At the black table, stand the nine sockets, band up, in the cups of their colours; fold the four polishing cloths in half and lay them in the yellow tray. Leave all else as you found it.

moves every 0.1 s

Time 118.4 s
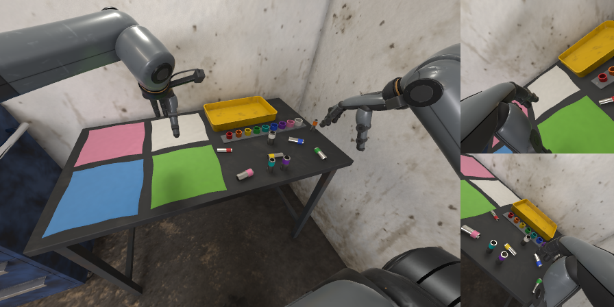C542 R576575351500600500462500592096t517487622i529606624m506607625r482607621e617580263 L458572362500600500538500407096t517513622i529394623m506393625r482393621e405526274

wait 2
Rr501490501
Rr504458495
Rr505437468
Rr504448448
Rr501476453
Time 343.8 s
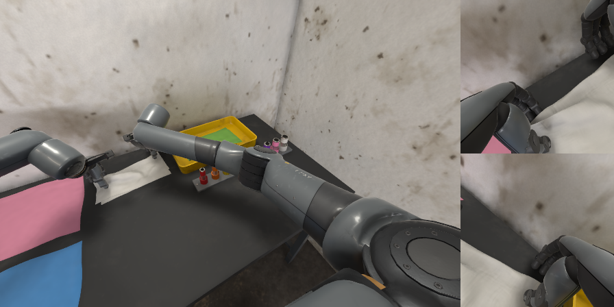C542 R420621383495600497438500578037t517520623i526573625m506573624r485573621e517578321 L391621349504600503562500422037t517480623i526427624m506427624r485427621e377549246

R500495500 L500495500
R499490500500501499500 L500490500500501500500
R499485500 L499484499
R500481498500502500500 L499481498500502500500
R504480493500502500500 L501481494500502499500
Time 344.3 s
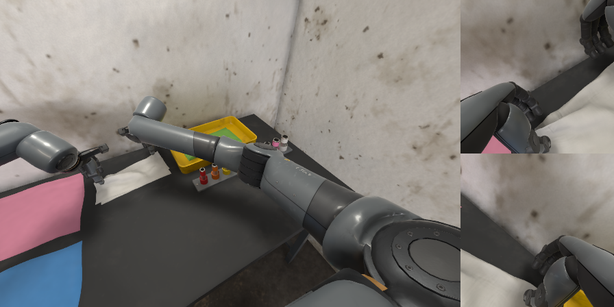C542 R420614382496600497440500580037t517520623i526573625m506573624r485573621e517576322 L391614348504600503560500420037t517480623i526427624m506427624r485427621e377546244

R508482488500503500500 L504483490500503499500
R512488482500503500500e520505506 L504487488500503500500
R515493478500503500500e523508506 L504492488500503500500
R515496477500502499500 L505496487500503500500
R515498477500502499500 L505498486499502500500
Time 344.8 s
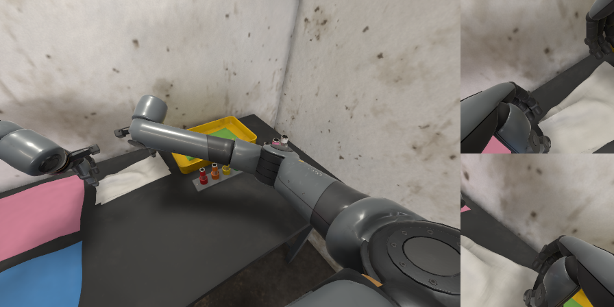C542 R427609372496600498444500583037t517520623i526573625m506573624r485573621e527579324 L393610342504600504556500417037t517480623i526427624m506427624r485427621e375543237

R515498477499502500500 L505498486499502500500
R515498477499502500500 L506498487500502500500
R513498479500502499500 L506498488500502500500
R511498482500502499500 L505498489500502500500
R509499486 L503498491500502500500
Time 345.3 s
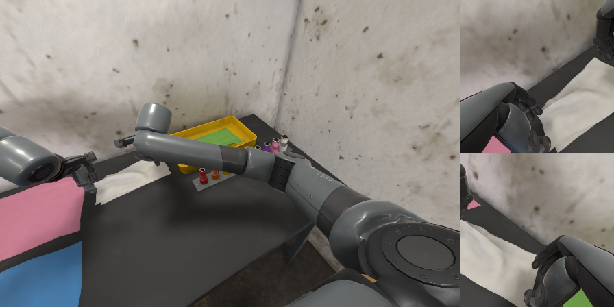C542 R434609361496600497447500585037t517520623i526573625m506573624r485573621e535585324 L396609335504600503553501415037t517480623i526427624m506427624r485427621e374541232

R506499490499501500500 L502499494
R504499495 L501499497
L500500499
R500500500
hold
hold
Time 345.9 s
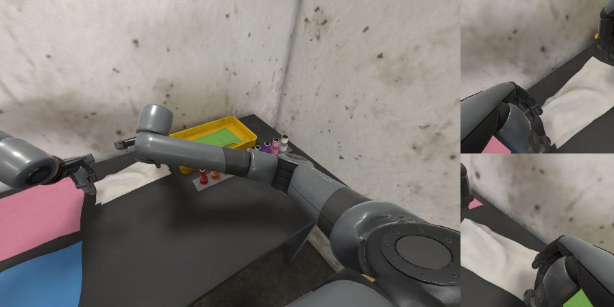C542 R435608359496600497448501585037t517520623i526573625m506573624r485573621e537586323 L396608334504600503553500415037t517480623i526427624m506427624r485427621e374541230

L499503500501500501500
L497506500502500502500
L495511500503500503500
L493514501504500504500
L492517501505501505500
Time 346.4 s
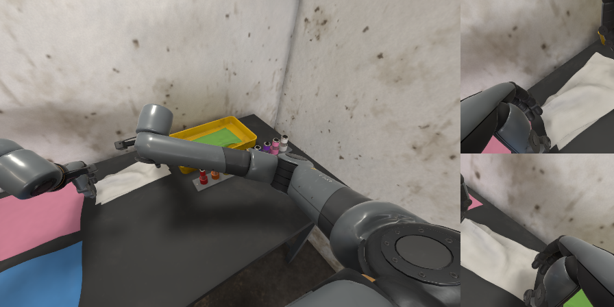C542 R435608359496600497448501585037t517520623i526573625m506573624r485573621e537586324 L393613335499600508552507415037t517480623i526427624m506427624r485427621e374542230

L492517501506500505500
L492517501506500505500
L493515501506500504500e500503501
L494512500504500504500
L496508501503500503500
